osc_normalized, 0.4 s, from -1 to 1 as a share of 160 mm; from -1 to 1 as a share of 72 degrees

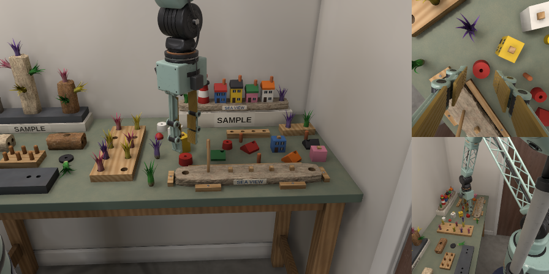R 669 51 82, -1 0 -100, 100 5 -1, 56. Base. Camera 55 -568 544, 67 58 -46, 66 -76 -1

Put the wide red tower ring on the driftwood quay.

[0.000, 0.002, -0.162, 0.000, 0.000, 0.000, 0.37, 0.000, 0.000, 0.000]
